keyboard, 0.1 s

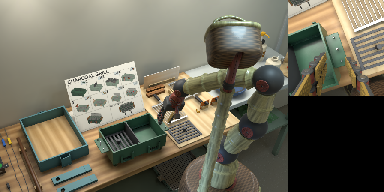R 164 1214 1345, -19 94 28, 97 13 21, 43. Base. Camera 2216, 3 62 78, 100 -5 0

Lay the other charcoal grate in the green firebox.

> d21 f8 w9 i1 e7 l2 z4
